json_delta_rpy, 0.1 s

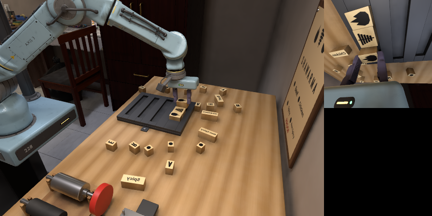R 643 262 58, 9 -1 -100, -100 2 -9, 39. Base. Camera 843 -388 449, -32 78 -54, 93 37 -1

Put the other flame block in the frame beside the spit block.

{"arm": {"position": {"x": -0.8, "y": -0.2, "z": -2.8}, "grip": 0.43}}
